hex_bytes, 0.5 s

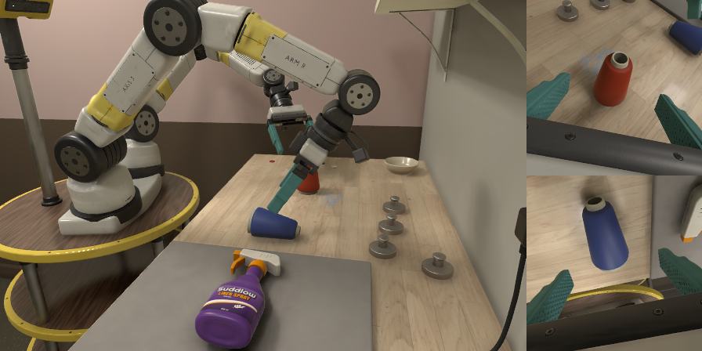R 27 310 730, -55 82 14, -24 0 -97, 110. L 95 300 1061, 25 63 -73, -94 -1 -33, 110. Camera 417, -1 34 94, 100 4 0

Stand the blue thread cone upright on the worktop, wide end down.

8C078B84E82374883200080180A55081267F7EF000
